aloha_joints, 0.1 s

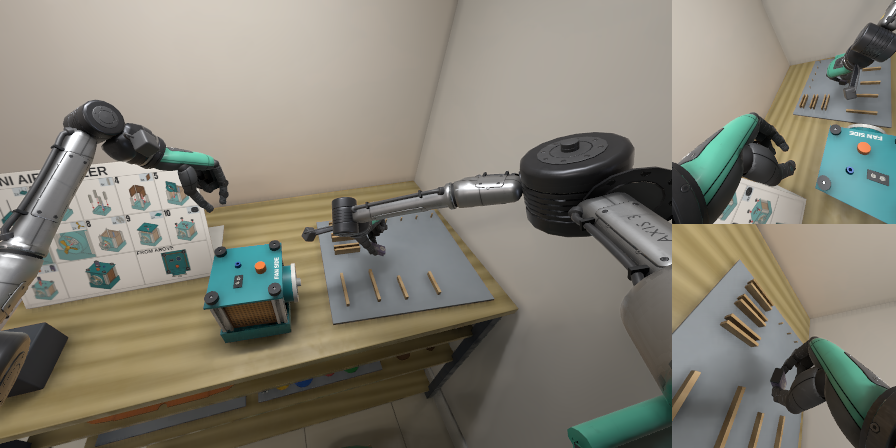R joints 87 31 -117 86 46 -80 80, 532 -233 90, -17 -43 -89, 95 -31 -3, 11, tips 15 29 124, 15 64 125, 7 45 62, -10 43 56, -22 42 51. L joints 56 22 -28 73 65 -86 -22, 582 123 262, -13 -11 -98, -65 76 0, 6, tips 15 -32 124, 16 -63 125, 7 -43 74, -9 -40 66, -22 -39 59. Torso joints 365. Base. Head -14 41. Camera 93 -20 609, 71 -18 -68, -23 -97 1
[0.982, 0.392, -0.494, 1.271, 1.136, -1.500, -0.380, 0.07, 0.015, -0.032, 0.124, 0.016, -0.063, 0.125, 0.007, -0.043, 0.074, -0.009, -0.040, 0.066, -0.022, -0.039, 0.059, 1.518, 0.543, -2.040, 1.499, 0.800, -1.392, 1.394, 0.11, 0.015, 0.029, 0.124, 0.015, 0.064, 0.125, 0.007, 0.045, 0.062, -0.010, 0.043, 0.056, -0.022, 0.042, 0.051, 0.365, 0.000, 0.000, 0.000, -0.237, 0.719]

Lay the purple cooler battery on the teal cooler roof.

[0.981, 0.392, -0.495, 1.271, 1.135, -1.499, -0.380, 0.07, 0.015, -0.032, 0.124, 0.016, -0.063, 0.125, 0.006, -0.044, 0.074, -0.009, -0.040, 0.066, -0.021, -0.039, 0.059, 1.542, 0.608, -1.963, 1.650, 0.822, -1.348, 1.464, 0.00, 0.015, 0.037, 0.121, 0.016, 0.056, 0.123, 0.007, 0.045, 0.062, -0.010, 0.044, 0.055, -0.021, 0.041, 0.052, 0.365, 0.000, 0.000, 0.000, -0.235, 0.719]
